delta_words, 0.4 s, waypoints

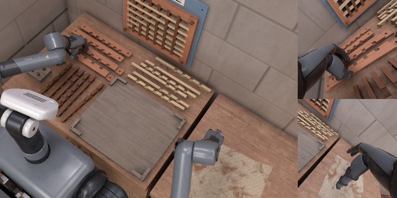R 288 1191 468, 0 100 0, 57 1 82, 96, tips 17 -13 122, 29 106 123, 6 107 125, -13 40 67. L -230 1340 980, 4 100 4, -57 6 -82, 37, tips 17 -20 124, 26 -73 124, 6 -74 124, -13 -40 67. Base. Camera 2264, 6 87 49, 100 -7 0

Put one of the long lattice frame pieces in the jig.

R right 0t500500500i500500500m500500500r500500500 L left 2 down 32 near 1 tipaway 1 ccw 1t499500499i500500500m500500500r500500500
